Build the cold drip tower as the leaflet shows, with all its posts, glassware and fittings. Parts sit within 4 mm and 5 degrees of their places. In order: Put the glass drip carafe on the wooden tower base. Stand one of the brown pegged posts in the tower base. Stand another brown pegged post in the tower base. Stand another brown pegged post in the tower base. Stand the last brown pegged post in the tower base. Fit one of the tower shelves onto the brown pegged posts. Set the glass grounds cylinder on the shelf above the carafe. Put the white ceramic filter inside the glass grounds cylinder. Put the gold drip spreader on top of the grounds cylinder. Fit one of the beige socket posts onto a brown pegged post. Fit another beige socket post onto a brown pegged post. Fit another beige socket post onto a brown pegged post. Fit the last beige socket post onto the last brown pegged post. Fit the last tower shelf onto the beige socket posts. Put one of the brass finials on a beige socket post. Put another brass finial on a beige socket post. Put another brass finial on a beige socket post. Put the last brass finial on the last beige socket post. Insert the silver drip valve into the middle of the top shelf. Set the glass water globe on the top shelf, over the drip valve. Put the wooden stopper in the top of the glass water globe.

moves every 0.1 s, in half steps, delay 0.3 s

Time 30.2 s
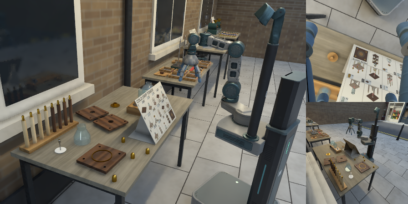C523 R570627671500600500429500430161t500407658i593500658m500593658r407500658e637571649

hold
R500496500
R500482500e500482500
R500466500e500464500
R500450500e500454500
R500442500e500454496
R500446500e500456496
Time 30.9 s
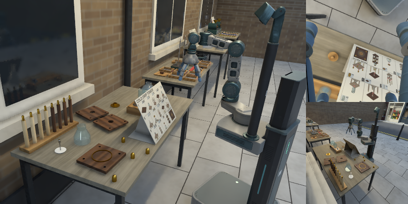C523 R570624671500600500429500430161t500407658i593500658m500593658r407500658e637568649

R500452498e500458498
R500456500e498458500
R500458500e498458500
R502460500e500458502
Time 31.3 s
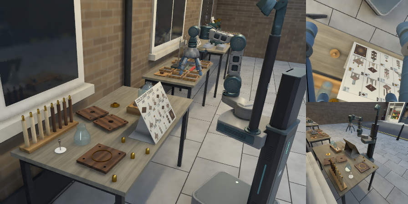C523 R570613671500600500429500430161t500407658i593500658m500593658r407500658e638558648

R502470500e500458504
R500486500e496472506
hold
hold
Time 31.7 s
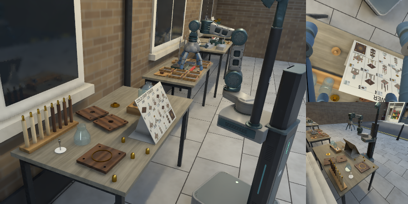C523 R571605671500600500429500430161t500407658i593500658m500593658r407500658e638550648

R500504500
hold
hold
B500500502
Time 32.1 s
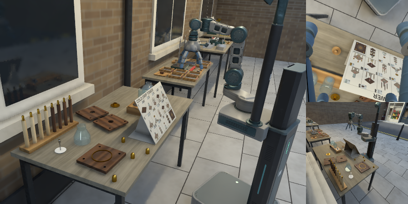C523 R570604671500600500429500430161t500407658i593500658m500593658r407500658e637548649

B500500508
B500500518
B500500530
B500500540
R500498498 B500500548
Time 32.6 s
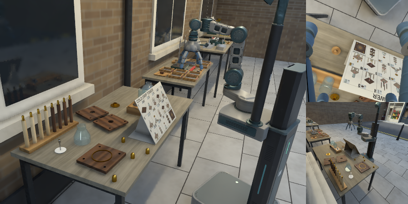C523 R569604670500600500430500429161t500407658i593500658m500593658r407500658e636548648

B500500555
R500500498 B500500562
R498500498 B500500568
B500500573
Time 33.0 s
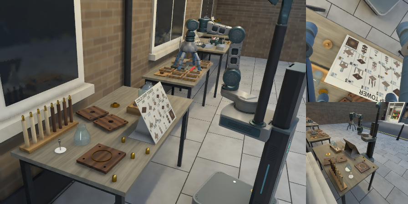C523 R561604657500600500439500421161t500407658i593500658m500593658r407500658e630548643

B500500577
B500500580
B500500581
B500500581
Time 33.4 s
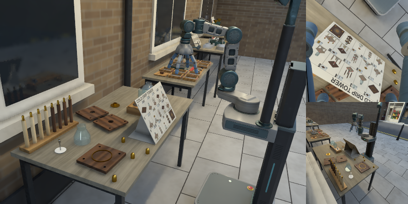C523 R551604633500600500457500410161t500407658i593500658m500593658r407500658e621548634

B500500579
B500500576
B500500571
B500500566
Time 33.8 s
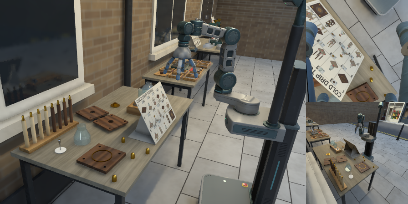C523 R546604604500600500480500402161t500407658i593500658m500593658r407500658e613548621

B500500559
B500500552
B500500543
R500500502 B500500534
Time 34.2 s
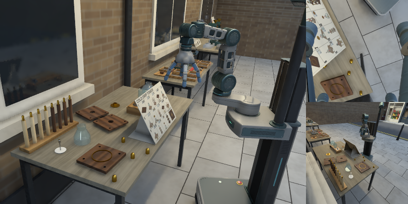C523 R548604578500600500501500400161t500407658i593500658m500593658r407500658e610548610

B500500525
B500500515
R500500502
hold
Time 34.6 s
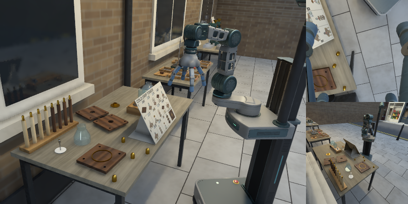C523 R551604564500600500513500401161t500407658i593500658m500593658r407500658e609548604

hold
hold
B500500500
B502500502
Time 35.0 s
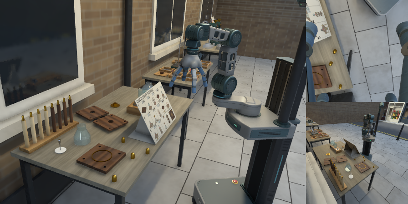C523 R552604562500600500515500401161t500407658i593500658m500593658r407500658e609548603

B508500505
B516500509
B524500513
B532501518
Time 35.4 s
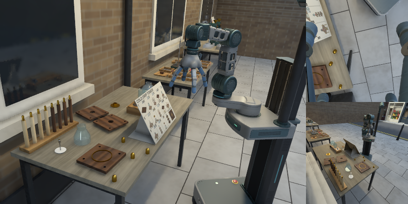C523 R551604562500600500515500401161t500407658i593500658m500593658r407500658e607548603

B538501522
B544501524
B550501526
B556501530
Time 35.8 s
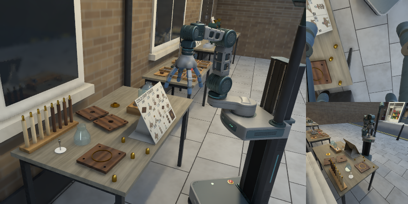C523 R542604554500600500520500402161t500407658i593500658m500593658r407500658e594548597

B561502532
R500500498 B565502535
R500500498 B567502536
B569502537
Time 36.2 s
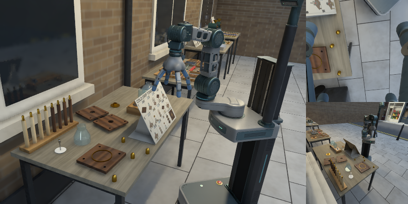C523 R523604540500600500528500404161t500407658i593500658m500593658r407500658e571548586

B571503538
B572503539
B571503537
B570502536
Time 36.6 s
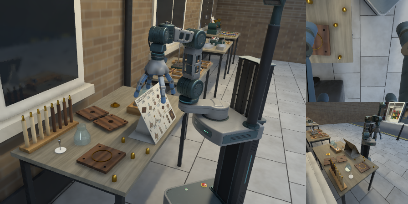C523 R502604518500600500539500408161t500407658i593500658m500593658r407500658e544548569

B568502535
B565502535
B562502534
B557502531
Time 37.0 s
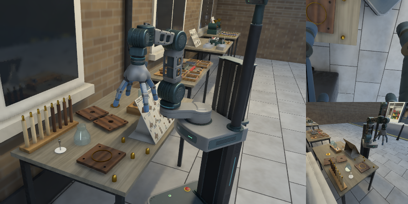C523 R482604493500600500549500413161t500407658i593500658m500593658r407500658e518548549

B552502528
B547501523
B540501520
B533501517
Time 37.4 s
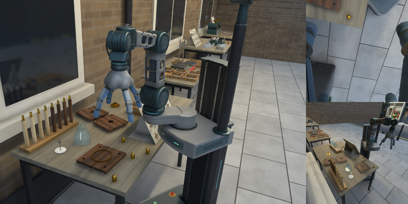C523 R468604469500600500558500418161t500407658i593500658m500593658r407500658e499548530

R502498502 B526501514
B519501509
B511500505
hold
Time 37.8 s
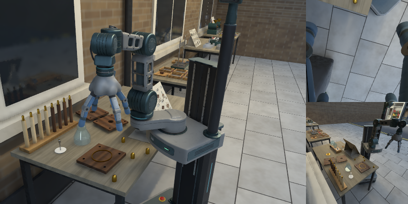C523 R460604454500600500562500422161t500407658i593500658m500593658r407500658e488548518

hold
hold
hold
R497502516500504500500t500502500i498500500m500498500r502500500e511500511 B500500500
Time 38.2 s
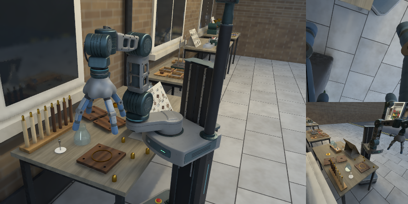C523 R457604451500600500563500423161t500407658i593500658m500593658r407500658e486548516

R495506536500508500500t500512500i488500500m500488500r512500500e528500524
R493510564500514500500e544502544
R491512586500518500500t500511499i489500499m500489499r511500499e545506558
R489510601500524500500t500511499i490500499m500490499r510500499e540510570
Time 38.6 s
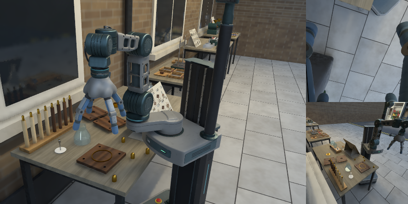C523 R457604453500600500562500421161t500409658i592500658m500592658r408500658e488548518

R485514607500528500500t500512500i489500500m500489500r511500500
R483520605502528500500t500513500i488500500m500488500r512500500
R481526603502530500500t500513500i488500500m500488500r512500500
R476532600502530500500t500512500i488500500m500488500r512500500
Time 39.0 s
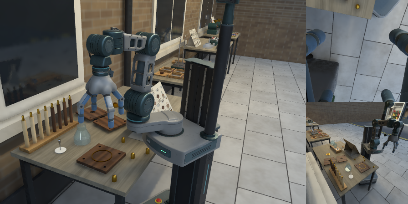C523 R455608471500600499549499413132t500425657i576500657m500576657r424500657e497550532

R472538598502532500500t500512500i488500500m500488500r512500500
R470546594502532500500t500512500i488500500m500488500r512500500
R466550590502532500500t500505500i488500500m500488500r512500500
R465554587502530500500t500504500i495500500m500495500r505500500
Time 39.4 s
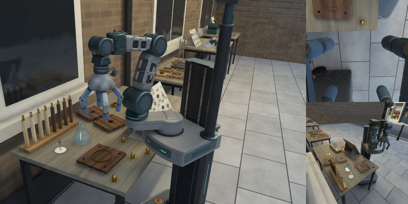C523 R450614493500600499530499405102t500442657i562500658m500562658r438500658e505553542

R463558583500530500500i495500500m500495500r505500500
R461560581500530500500t500507499i492500499m500492499r508500499
R459560579502530502500t500501500i499500500m500499500r501500500
R459562579502530502500i501500500m500501500r499500500
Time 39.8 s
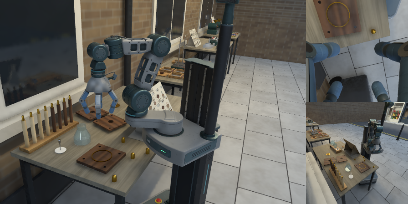C523 R443625512500600500507500400082t500450657i551500658m500551658r449500658e507553544

R459562577502528502500i502500500m500502500r498500500
R457562577502528502500
R455562577502526502500
R453562576500524502500
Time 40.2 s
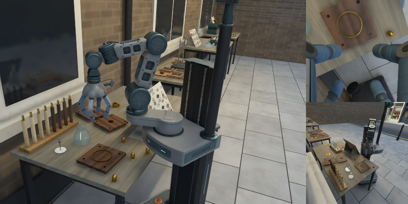C523 R435638529501600500485500401077t500452657i548500657m500548657r452500657e500550543

R453562576500524502500
R450562574502524502500
R448562572502522502500
R446560572502520502500
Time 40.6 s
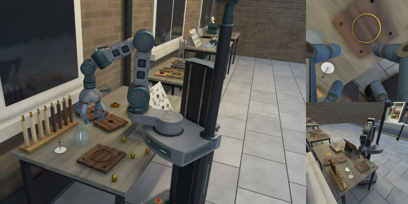C523 R426651545501600499467500405078t500452657i549500657m500549657r451500657e485548545

R446560572502518502500
R448560570502516502500
R450556564500514502500
R460542549500512502500
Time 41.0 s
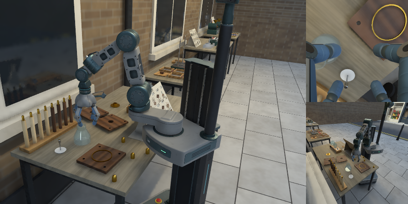C523 R415664561501600500453500412078t500452657i549500657m500549657r451500657e466552552

R471528532502508502500
R485514513
hold
hold
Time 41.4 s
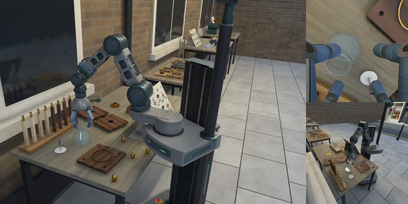C523 R407674573501600499445500417078t500452657i549500657m500549657r451500657e455559559

hold
hold
hold
R500480500500502500500
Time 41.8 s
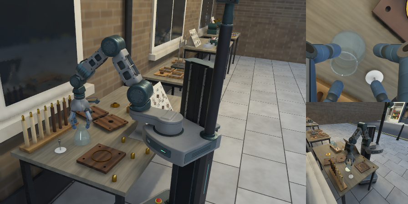C523 R406675574500600500444500417078t500452657i549500657m500549657r451500657e454559559

R500462500
R500456500500504502500
R500466502
R495494512498504500500
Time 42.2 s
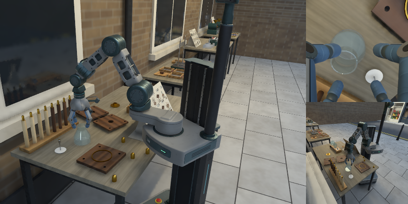C523 R406672574500600500443500418078t500452657i549500657m500549657r451500657e457558559

R492520521498504498500
R494536528500506498500
R494534528
R497520518
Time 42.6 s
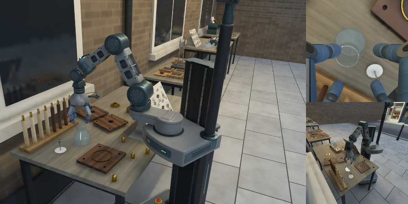C523 R405670576500600500441500419078t500452657i549500657m500549657r451500657e457558560

hold
R500500500
hold
hold
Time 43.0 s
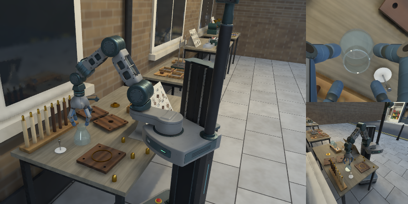C523 R404674580500600500439500420078t500452657i549500657m500549657r451500657e454560562

R500518500
R500534500
R500544500
R500540500
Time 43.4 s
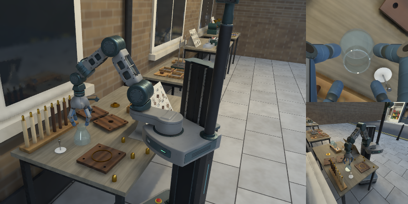C523 R404675580500600500439500420078t500452657i549500657m500549657r451500657e453561563

R500524500
R500508500
hold
Rt500506500i494500500m500494500r506500500
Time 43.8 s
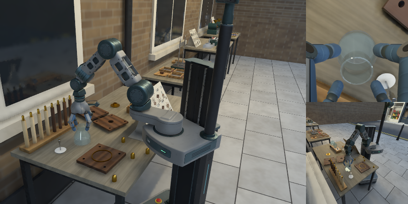C523 R404683580500600500439500420078t500452657i549500657m500549657r451500657e449564564

Rt500512500i488500500m500488500r512500500
Rt500512500i488500500m500488500r512500500
Rt500512500i488500500m500488500r512500500
Rt500501500i495500500m500495500r505500500
Rt500503499i495500499m500495499r505500499
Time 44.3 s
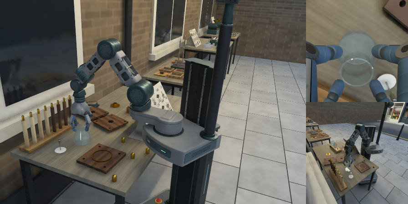C523 R404683580500600500439500420062t500461657i541500657m500541657r459500657e449564564

Rt500507497i490500496m500489496r510500496
Rt500512495i483500493m500483493r517500493
hold
hold
Rt500509497
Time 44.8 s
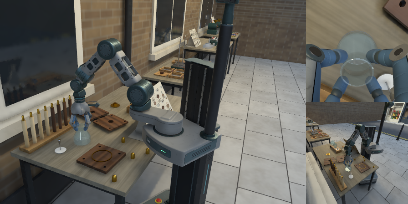C523 R404683580500600500439500420047t500467656i533500657m500533657r467500657e449564564

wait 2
R500484500
R502466498500496500500
R513442491500486500500
R528426480500478500500
R543424465500472500500
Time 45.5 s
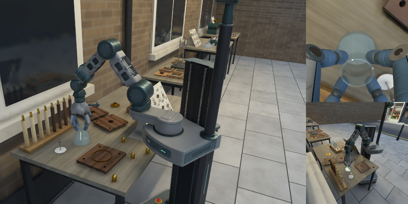C523 R404681580500600500440500420047t500467656i533500657m500533657r467500657e451563563

R556434453500468500500
R565450441500466498500
R570464434498464498500
R570478428498464498500
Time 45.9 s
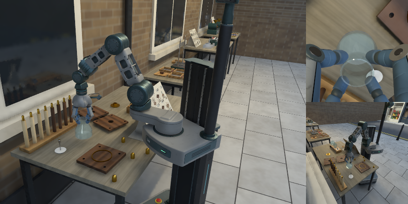C523 R410667575499600500454500411047t500467656i533500657m500533657r467500657e465554557

R569490423500466498500
R565502419500468498500
R559512419498470498500e543496486
R544520433498478498500e521498516
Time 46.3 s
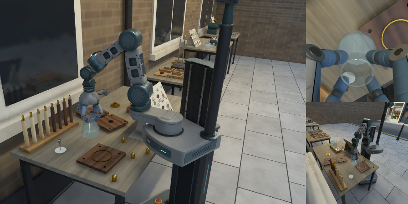C523 R425661561499600500478500403047t500467656i533500657m500533657r467500657e481549550

R532524453498484500500e503500532
R527524462498488500500e494502530
R523528464498488500500e485504517
R519538469500488500500e469508505
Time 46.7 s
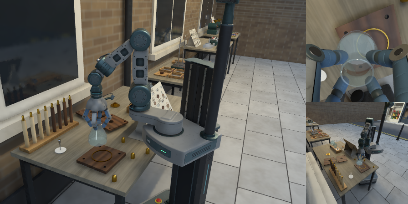C523 R435664546500600501496501400047t500467656i533500657m500533657r467500657e487548551

R514544479500490500500e462510497
R507538491e466510493
R502526498498498500500e476508496
R500512500
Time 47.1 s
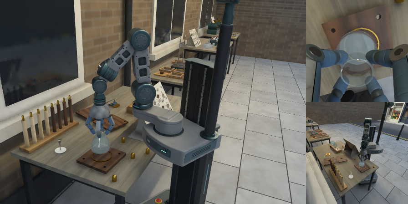C523 R440671539500600501505501400047t500467656i533500657m500533657r467500657e482549552

hold
hold
hold
R502500498
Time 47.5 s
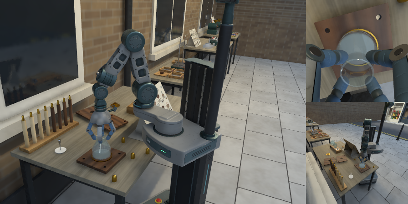C523 R440676538500600500507500400047t500467656i533500657m500533657r467500657e478550552

R502500496
R502500494
R500502498e499504506
R500504500e497506508
R502506502e496506504
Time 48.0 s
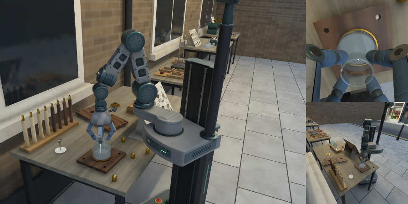C523 R441676538500600500507500400047t500467656i533500657m500533657r467500657e478550551

R500508498e494504501
R500508498e494506501
hold
hold
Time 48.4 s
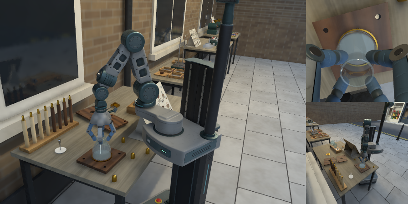C523 R441677538500600500507500400047t500467656i533500657m500533657r467500657e477552552

R500502500
hold
R500498500
hold
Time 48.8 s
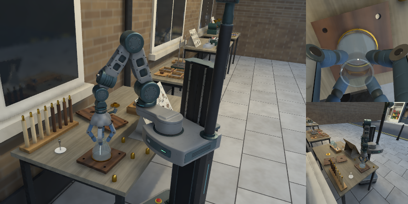C523 R441678538500600500507500400047t500467656i533500656m500533657r467500657e477552552

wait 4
R500500500t500508498i487501495m500486495r513501495
Rt500503499i495500498m500494498r506500498
Rt500499500i501500500m500501500r499500500
Rt500497500i503500500m500503500r497500500
Rt500496500i504500500m500504500r496500500
Rt500492500i508500500m500508500r492500500
hold
Rt500495501i505500501
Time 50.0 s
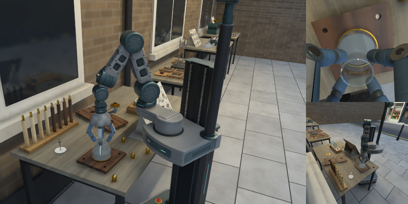C523 R441678538500600500507500400054t500464657i536500657m500536657r464500657e477552552

hold
Rr499500501
hold
hold
R500482500
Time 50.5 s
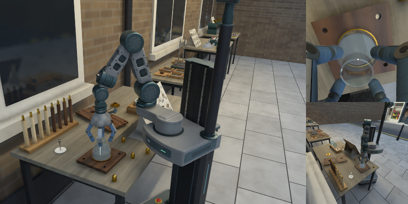C523 R441678538500600500507500400068t500456658i543500658m500543657r456500658e477552552

R500460500500502500500t500506500i494500500m500495501r506500500e538492521
R494430503500508500500t500512500i488500500m500489501r513500500e559490535
R485410511500518500500t500512500i488500500m500489501r513500500e563488537
R464406521500526500500t500502499i497500499m500497499r503500499e544492528
R443414531500532498500t500506498i490500497m500491497r509500497
